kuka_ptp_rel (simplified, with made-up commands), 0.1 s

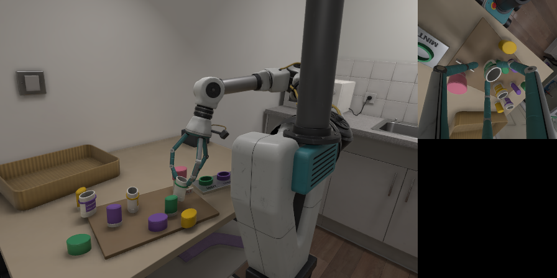R joints 125 57 -117 123 -68 66 149, 397 -99 106, 0 30 -96, -1 96 30, 52, tips 0 -32 199, 28 16 200, -28 16 199. Torso joints 284. Camera -140 418 497, 62 -71 -32, -74 -67 6

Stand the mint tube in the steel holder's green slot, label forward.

PTP_REL {A1 -0.05, A2 -0.35, A3 0.21, A4 -0.66, A5 0.72, A6 0.82, A7 -1.31}
GRIP(49.3)
